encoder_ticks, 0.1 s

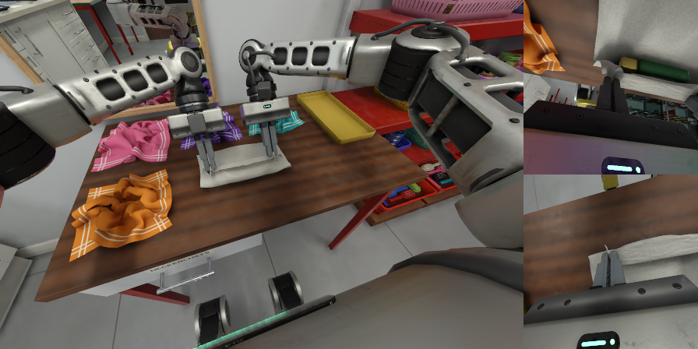R joints 95 26 -101 72 -59 106 -134, 424 -145 793, -56 -1 -83, -2 100 0, 3. L joints 87 5 -89 58 116 -109 58, 422 11 793, -56 -1 -83, 2 -100 0, 3. Torso joints 231. Base. Head -17 50. Camera 113 -23 1099, 61 -19 -77, -30 -96 0
3125,2340,894,2871,1375,3258,528,3,3043,2109,1033,2708,3367,813,2713,3,231,0,0,2048,1852,2619

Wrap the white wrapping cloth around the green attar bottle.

3116,2317,892,2820,1363,3265,500,5,3040,2092,1030,2660,3353,808,2679,5,231,0,0,2048,1852,2619
